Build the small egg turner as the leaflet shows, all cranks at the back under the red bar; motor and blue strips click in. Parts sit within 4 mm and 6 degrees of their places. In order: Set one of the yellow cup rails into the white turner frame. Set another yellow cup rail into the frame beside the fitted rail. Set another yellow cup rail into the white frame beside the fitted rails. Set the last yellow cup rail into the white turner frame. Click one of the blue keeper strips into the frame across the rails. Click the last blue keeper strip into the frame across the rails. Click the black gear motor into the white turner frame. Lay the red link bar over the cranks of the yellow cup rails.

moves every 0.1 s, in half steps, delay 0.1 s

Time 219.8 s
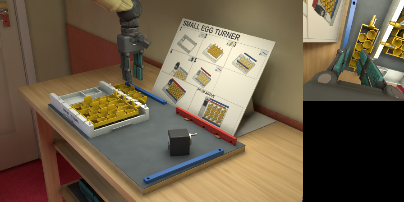C523 R482618584500600500417500445030e406505508

R500500500
hold
hold
hold
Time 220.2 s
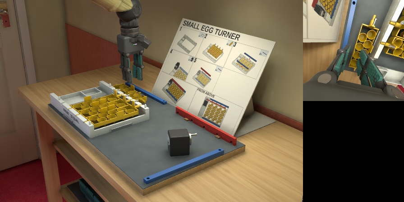C523 R482618584500600500417500445030e406504508

hold
hold
hold
R496508500500498500483
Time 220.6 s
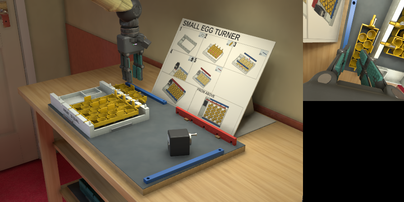C523 R482618584500600500417500445030e406504508

R493518501
R496526500
R500528500
R500528500
